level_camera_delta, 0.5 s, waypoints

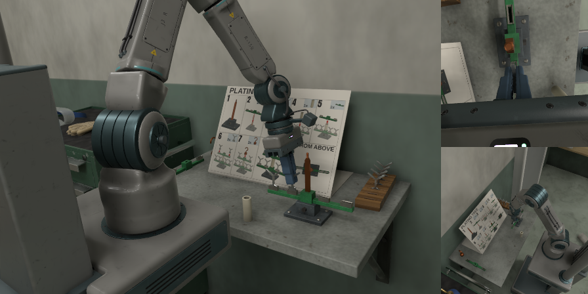R 146 386 866, 16 98 -14, -61 -1 -79, 4. Base. Camera 477, -3 32 95, 100 8 0

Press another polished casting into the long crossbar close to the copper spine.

R500514500500500500496 B500500500
